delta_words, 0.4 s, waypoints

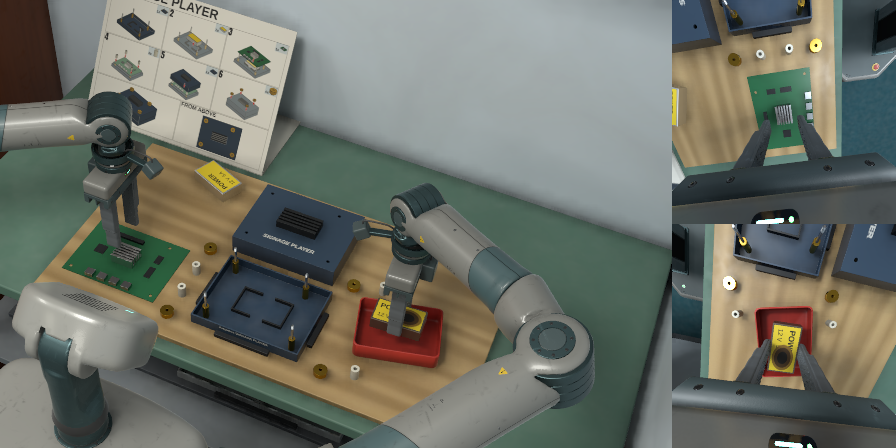R 199 1335 1070, 0 100 0, 32 0 95, 49. L -297 1320 1230, 0 100 0, -38 0 -92, 50. Base. Camera 2214, 5 72 69, 100 -7 0

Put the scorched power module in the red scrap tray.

R down 6 away 1 close 11 L right 0 tipaway 0 B500500500
